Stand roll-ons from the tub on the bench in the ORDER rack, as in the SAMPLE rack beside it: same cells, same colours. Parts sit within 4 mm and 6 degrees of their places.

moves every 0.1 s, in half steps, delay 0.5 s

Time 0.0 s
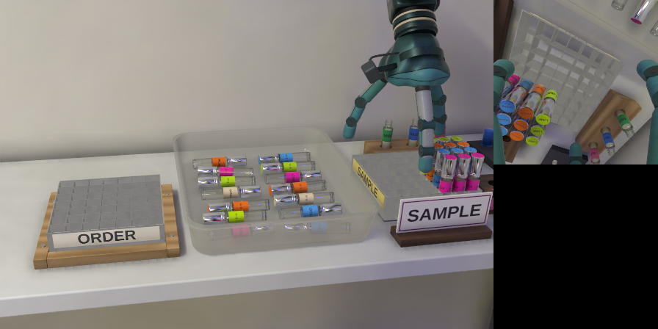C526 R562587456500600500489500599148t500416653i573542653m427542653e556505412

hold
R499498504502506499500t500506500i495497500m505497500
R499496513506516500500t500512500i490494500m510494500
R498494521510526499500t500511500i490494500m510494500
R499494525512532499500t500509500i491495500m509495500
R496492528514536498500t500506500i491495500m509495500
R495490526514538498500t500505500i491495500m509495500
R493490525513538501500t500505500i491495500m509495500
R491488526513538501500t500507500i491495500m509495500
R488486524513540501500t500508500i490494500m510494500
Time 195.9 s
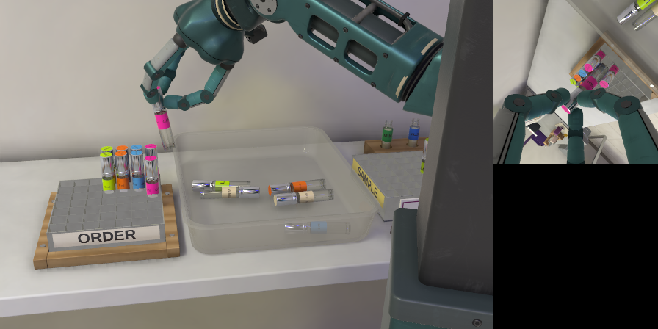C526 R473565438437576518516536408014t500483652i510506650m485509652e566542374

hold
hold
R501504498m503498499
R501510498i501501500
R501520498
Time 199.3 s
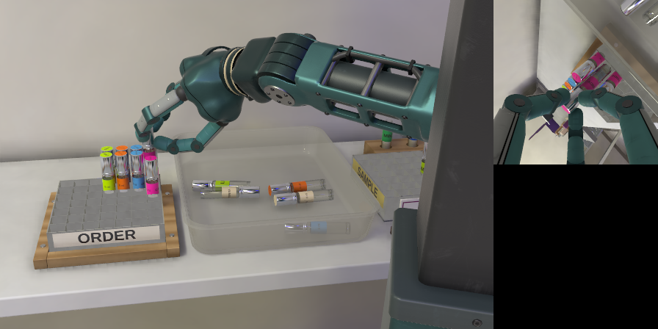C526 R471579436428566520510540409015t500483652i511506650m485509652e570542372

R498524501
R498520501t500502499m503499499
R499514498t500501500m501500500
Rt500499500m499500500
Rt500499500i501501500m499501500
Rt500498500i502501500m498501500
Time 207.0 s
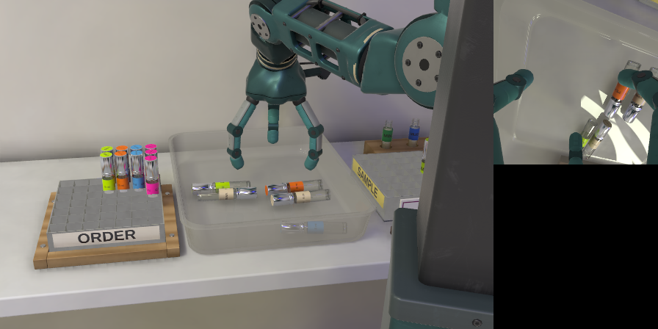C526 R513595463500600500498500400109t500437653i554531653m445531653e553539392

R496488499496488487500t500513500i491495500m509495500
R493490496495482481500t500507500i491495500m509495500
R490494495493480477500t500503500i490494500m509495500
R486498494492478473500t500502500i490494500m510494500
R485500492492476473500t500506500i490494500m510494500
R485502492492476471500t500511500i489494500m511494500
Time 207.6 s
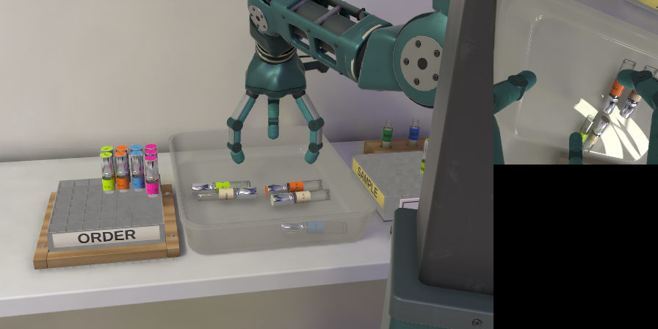C526 R513593463503600499500499400098t500446653i551529653m448530653e551538394

R485502490490476474500t500512500i489494500m511493500
R485502492490476474500t500513499i489493499m512493499
R487504491492476473500t500513499i489493499m512493499
R488506493493478475500t500512500i490494500m510494500
R490506495493480477500t500510500i496498500m505497500
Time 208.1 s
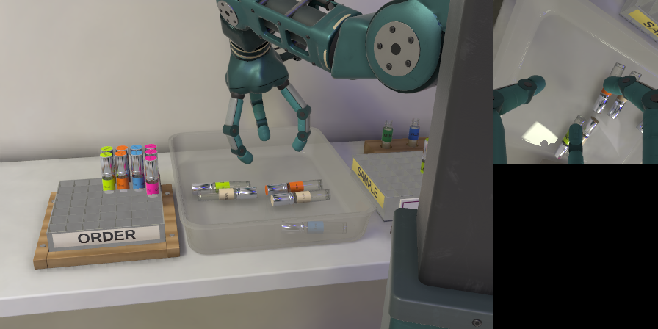C526 R511592461523597496516492402073t500453653i538522653m462522653e545536397

R493506496495482481500t500504500i497498500m504498500
R495508497496486485500i497498499m504498499
R498504499497492490500t500506498i490494496m510494496
R500502500t500502500i498499499m503499499
Rt500506498i494497497m506497497
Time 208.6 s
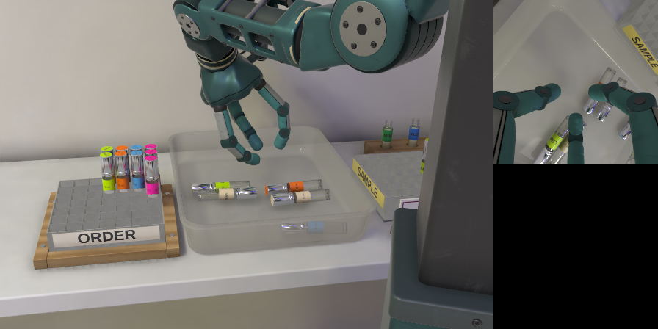C526 R508593459548588497534478409032t500475652i520512653m480512653e535531401

R500500500t500498501i504503502m495503502
Rt500498501
hold
R500498500501500502500t500496501i504503501m495503501
R496494499501504510500t500491500i508505500m492505500
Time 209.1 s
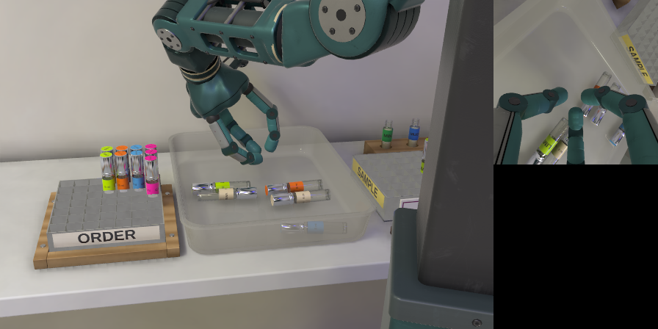C526 R507594459557582499539472412017t500481652i514508650m487508651e532529402

R493488498503510518500t500487500i512507500m488507500
R486488496505514524500t500484500i515509500m486508500
R477492494506518527500t500483500i516509500m484509500
R471498494507518531500t500483500i516509500m484509500
R469502492507518533500t500483500i516509500m484509500
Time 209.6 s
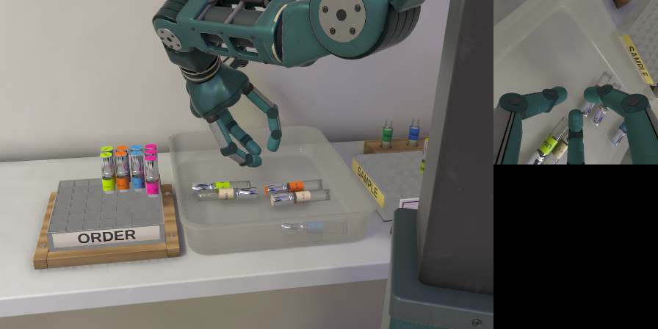C526 R507594459556583499539472412028t500477653i519511652m481511653e533530402

R467504493505520534500t500483500i516509500m484509500
R469504492505520534500t500488500i512507500m488507500
R473504493507518531500t500493500
R479506493506516529500
R486508496505514524500
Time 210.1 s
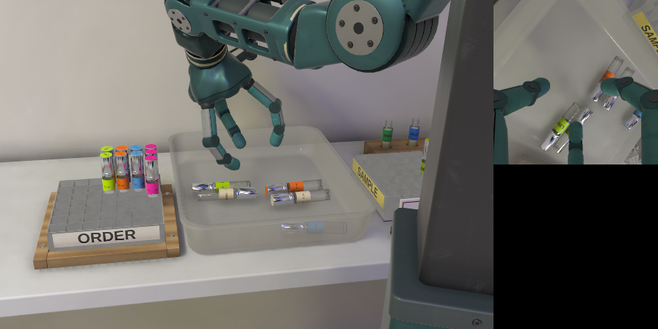C526 R501592457534594497532485406078t500452653i541523652m459523653e538533399

R493508496504512520500
hold
R498502501501502504500
hold
R500500500
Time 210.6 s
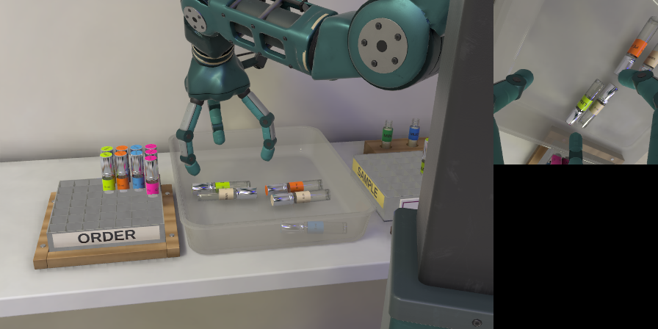C526 R493594456507600499519497402110t500437653i555532653m445532653e543536395

hold
hold
R500516500500502500500
R500530500
R500536500500502500500
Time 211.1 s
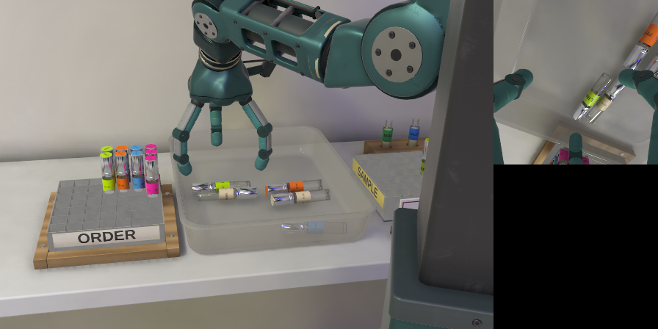C526 R492595455500600500515500401110t500437653i555532653m445532653e544537394

R499532502
R501526502
R500518500
hold
R499504498
hold
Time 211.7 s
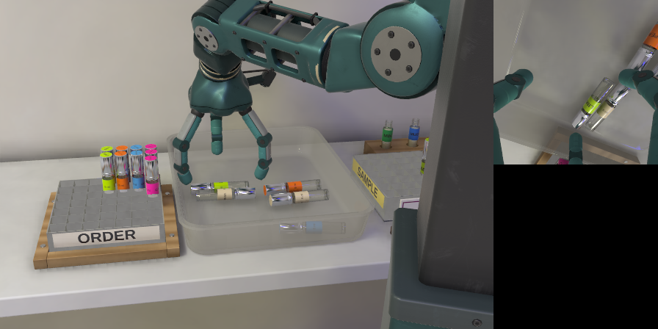C526 R492599455500600500514500401110t500437653i555532653m445532653e544537394

Rt500505500i496498500m504498500
R500500500
Ri496498500
Rt500502500i497498500m503498500
Rt500505500i494496500m507496500
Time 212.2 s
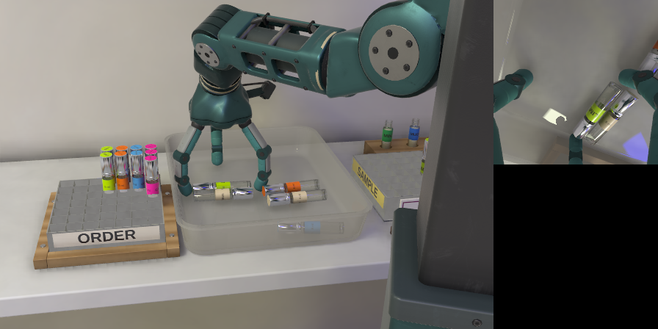C526 R492603455500600500513500401110t500437653i555532653m445532653e544536394

hold
Rt500505500i493496500m507496500
Rt500497500i501500500m501500500
R502498501
R505494503
R512492507i499499500
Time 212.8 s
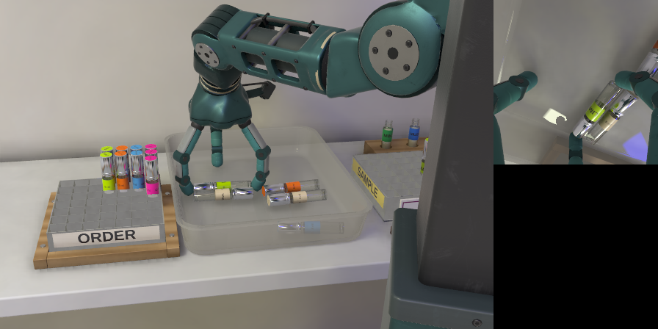C526 R492603455500600500513500401098t500444653i550529652m449529653e544536394

R524494512
R538498518i498499500
R550500523
R557500525i498499500
R553498524i497499500
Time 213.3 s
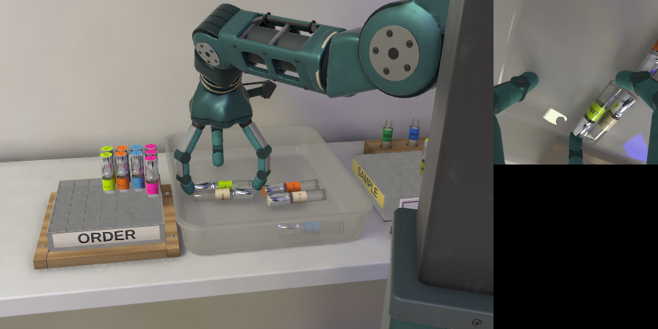C526 R493603456500600500513500401101t500443653i552530652m449529653e544537394

R543500519
R531502514
R519502509m502499500
R510504505i497498500
R505504503t500494500i502501501m497502500
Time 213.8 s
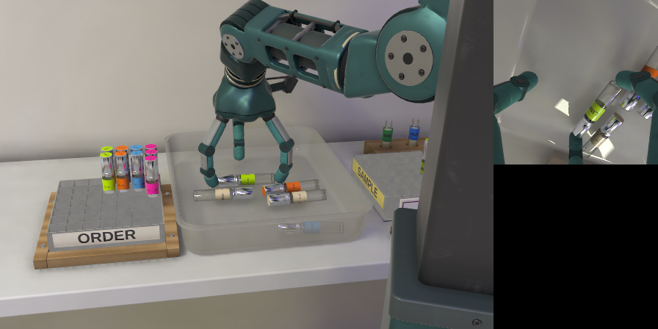C526 R504602461500600500513500401101t500442653i552530652m449529652e550538394

R502504501i503502501
Ri503502500m496502500
Rm498501500
hold
hold
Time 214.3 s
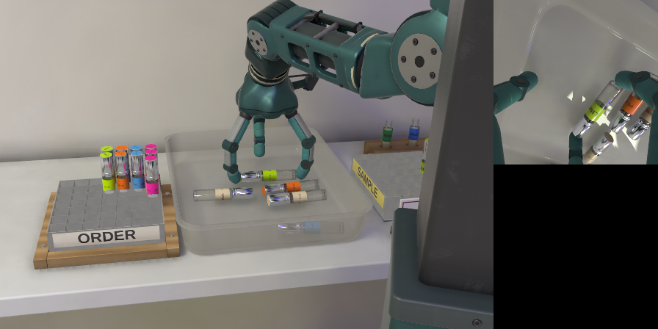C526 R510603464500600500513500401101t500442653i551529652m449530652e552539393

R500490500
R500474500
R500462500
R499458498
R499466498
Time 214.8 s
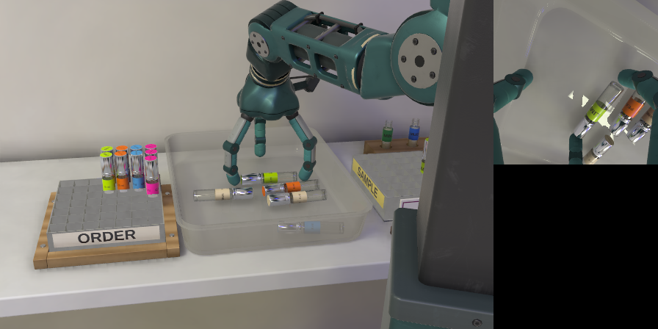C526 R510603464500600500513500401110t500437653i554531653m445532653e552539394

hold
R500496500
hold
hold
R498492499498496492500t500507500i495497500m505497500
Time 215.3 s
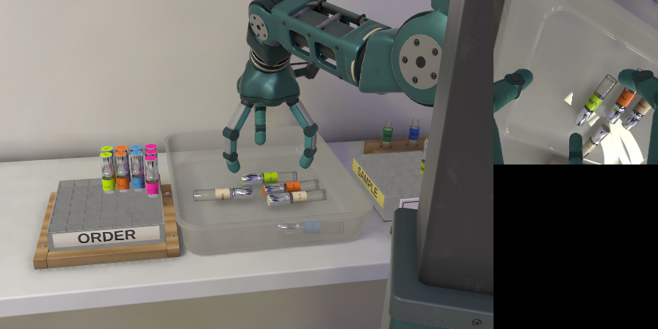C526 R510597464500600500513500401110t500437653i554531653m445532653e552539393

R495488495498490484500t500513500i491495500m509495500
R487488491495484476500i490494500m510494500
R481494485494480471500i490494500m510494500
R478498481493480467500t500503500i490494500m510494500
R477502479493480467500t500503500i490494500m510494500
R477502479493480467500t500507500i490494500m510494500
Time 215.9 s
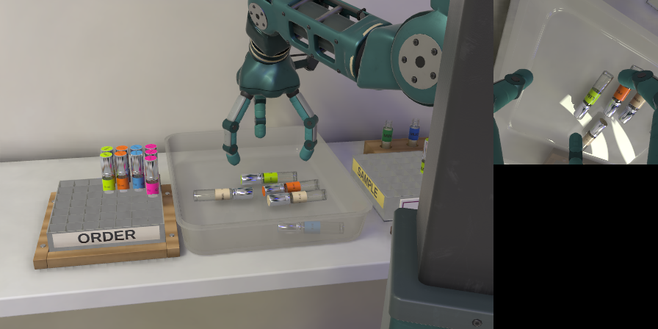C526 R510593464503600499515499401103t500441653i552530653m448530653e550538394

R477504479493478469500t500512500i489494500m511494500
R481504483494480471500t500512500i489494500m511494500
R485506485494482471500t500513500i489494500m511494500
R489508491495484474500t500513500i490494500m511494500
R492508494496488480500t500513500i495497500m505497500
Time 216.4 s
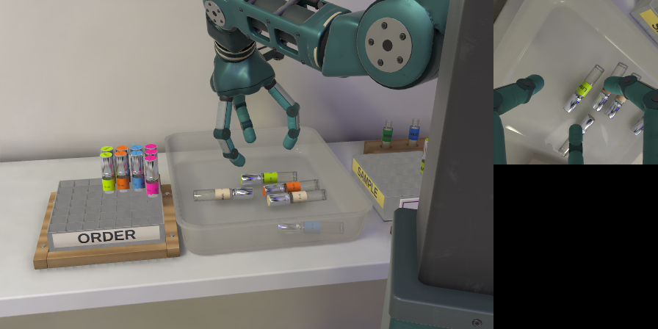C526 R506592460527596497529489405075t500450653i538522653m462522653e543535398

R497506497t500506500i496498500m505497500
R498502499499498498500t500503499i499499499m501499499
Rt500505498i492495497m508495497
Rt500503500i499499500m501499500
Rt500504499i495497498m505497498
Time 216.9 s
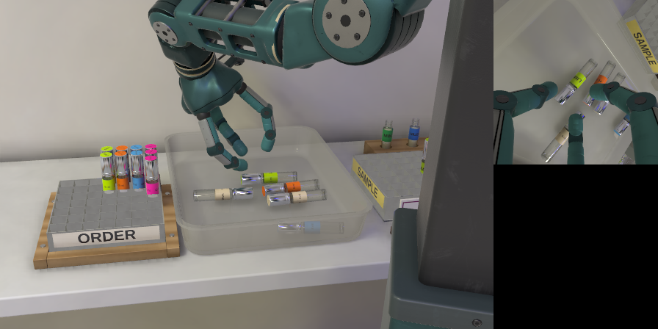C526 R503593456552585499539474412038t500469653i522513653m477513653e532530401

Rt500508497i490494495m510494495
R502502499t500500501i502501501m498501501
R504514499
R506528500
R506534500t500498500
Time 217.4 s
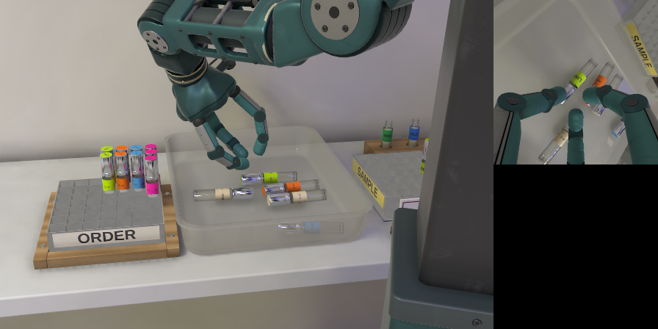C526 R502594455556583499541472413022t500479652i516509652m484509652e529528401

R504532499
R500526500
R500520500
hold
hold
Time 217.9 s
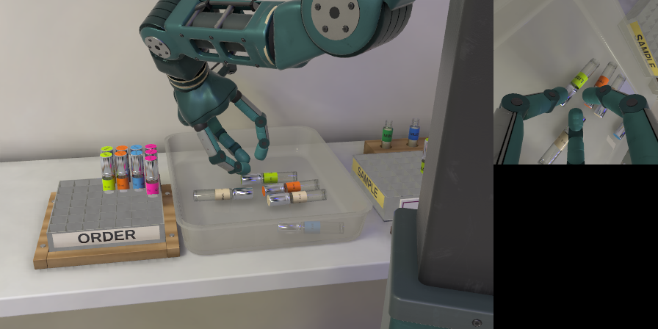C526 R503598455556583499541472413023t500480653i517510652m483510652e529528402

Rt500498501m499501500
Rt500501501i498499500m502499500
Rt500503501i496498500m504498500
Rt500503501
Rt500499501i499499500m501500500
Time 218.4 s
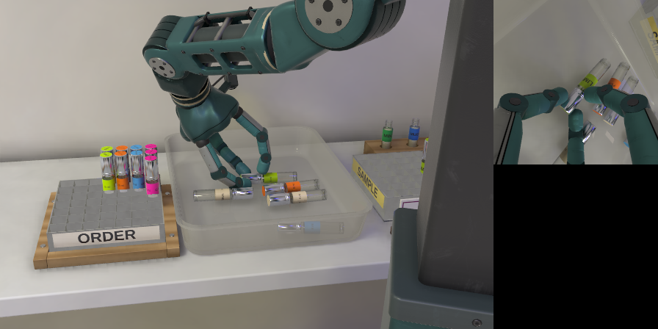C526 R503602455556583500541472413023t500481652i517510652m483510652e528527403

Rt500503498i494497497m505497497
Rt500507496i490494494m510494494
R501504498t500506497i491495495m509495495
R501494498t500504498i494497497m506497497
R501480498i496498499
R502466499i498499500
R500458500t500506498i497498499m507496497
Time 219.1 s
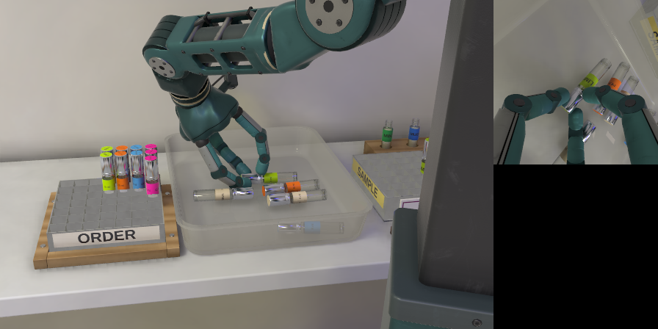C526 R503602455556583500541472413018t500483652i515509652m485509652e528527403

R502460499t500504499i499500500m504497498
R500464500
R500478500i501501500m504497498
Rm504497498
hold
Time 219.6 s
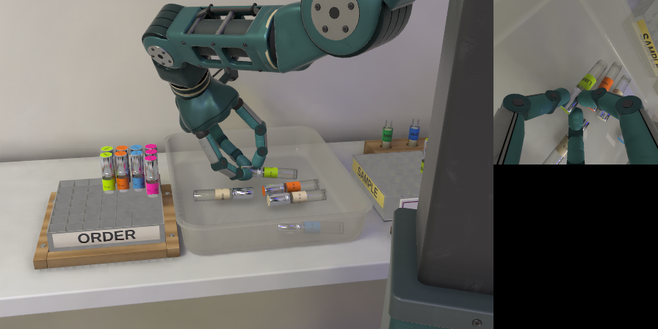C526 R503597455556583500541472413014t500483652i510506650m486508652e530529401

hold
R499470498502502506500
R496444495503506512500
R492434486506508521500
R488442479508510529500t500505498i498499500m505496498
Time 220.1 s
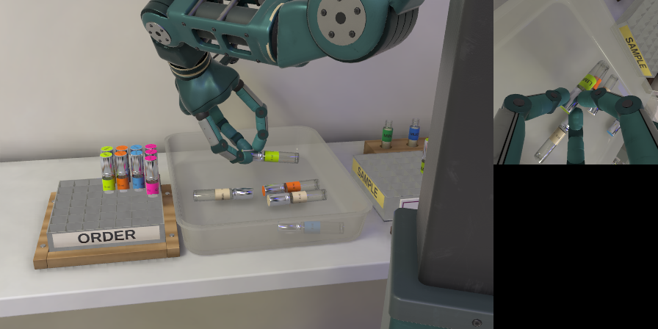C526 R503592455556583499541472413014t500483652i510506650m485508652e531530401

R482454472510512535500t500506497i497498499m506496497
R476464467508514535500t500507496i496498498m508495496
R473474464508514535500t500507496i496498497m509494495
R471480463508514535500t500508496i496498497m511493494
R468486459510512537500t500505498i500500501m508495496
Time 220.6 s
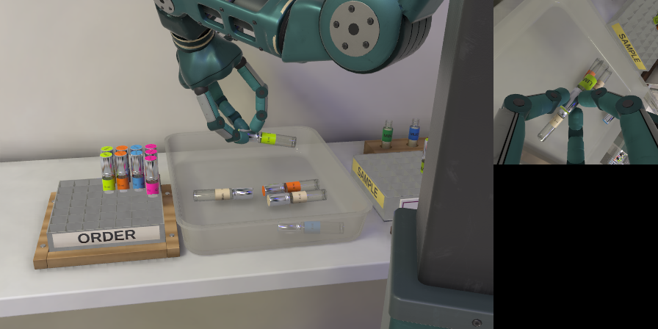C526 R502582453546589500540479411014t500483652i511506650m485508652e534532398

R467488457510512537500i502501502m507495496
R467492455509514537500m507495497
R465492458509514537500t500506497i501500500m507495496
R465496458510512535500t500503498i503502501m504496498
R463498459510512535500i502501501m504496498
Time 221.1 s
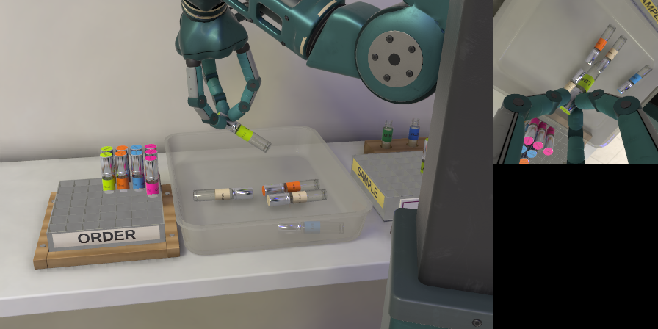C526 R494574445516599504533499405011t500484651i507504648m486508652e542537391

R463498459509512537500m504496498
R462498461509514537500t500504499m504496498
R462502463509514537500m504496498
R461504465509512537500m504496498
R459506472510512537500m504496498
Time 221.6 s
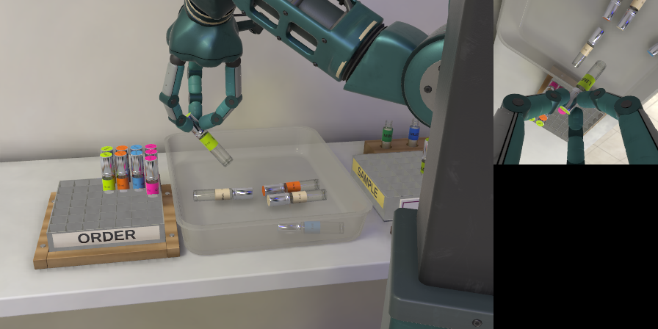C526 R483572433483597514518517403014t500483651i510506650m485508652e553541380

R457508479510512537500m504496498
R453512488509512537500m504496498
R449516498509512537500m504496498
R450518508507512531500m504496498
R454520515505508526500m504496498
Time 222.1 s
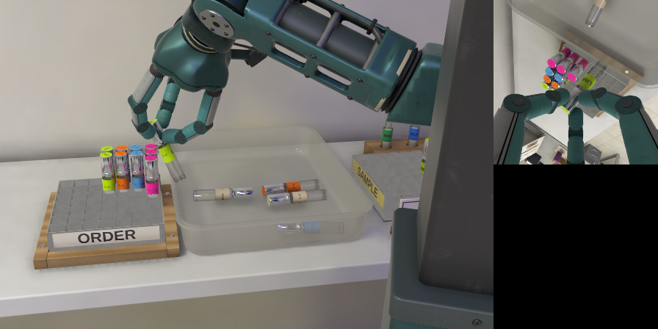C526 R474572425457587524501527404014t500483652i511506650m485508652e560542376

R466516518503506518500m504496497
R479510514503504510500m504496497
R490504509501502504500m504496498
Rm504496498
Rm504496498
